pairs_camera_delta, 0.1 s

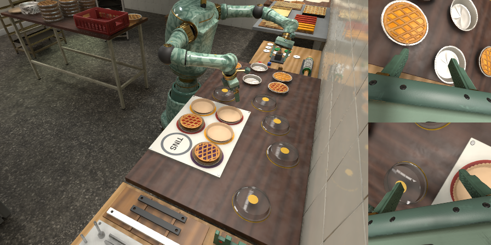R 264 -163 1255, 29 56 77, 21 75 -63, 110. L 610 -424 1529, -36 92 16, -92 -38 13, 79. Base. Camera 790, 0 -75 -66

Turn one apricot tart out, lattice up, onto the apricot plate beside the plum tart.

R: position x=+45 y=-24 z=+26 rotation rx=+1.6 ry=-2.5 rz=-8.1 | L: position x=+11 y=+8 z=-4 rotation rx=+0.5 ry=+9.8 rz=-4.1 | base forward=+0 left=+0 turn_left=+0.0
